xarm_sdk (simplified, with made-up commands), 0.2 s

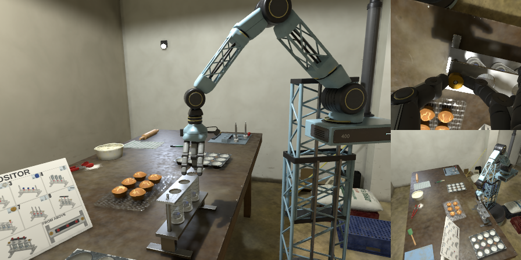R 102 -668 211, 0 0 -100, 97 -26 0, 21, tips 0 -24 175, 30 113 167, 0 21 177, -30 114 165. Base. Camera 1129 -757 566, -98 8 -20, 9 100 -3
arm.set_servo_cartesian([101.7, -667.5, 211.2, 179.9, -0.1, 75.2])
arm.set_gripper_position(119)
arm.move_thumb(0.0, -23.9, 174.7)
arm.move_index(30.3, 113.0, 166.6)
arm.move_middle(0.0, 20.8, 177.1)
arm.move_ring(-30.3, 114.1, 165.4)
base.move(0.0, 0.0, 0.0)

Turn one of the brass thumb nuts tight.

arm.set_servo_cartesian([101.7, -666.7, 212.2, 179.9, -0.1, 50.2])
arm.set_gripper_position(37)
arm.move_thumb(0.0, 13.4, 154.6)
arm.move_index(30.3, 105.0, 171.6)
arm.move_middle(0.0, -34.0, 139.8)
arm.move_ring(-30.3, 106.1, 170.4)
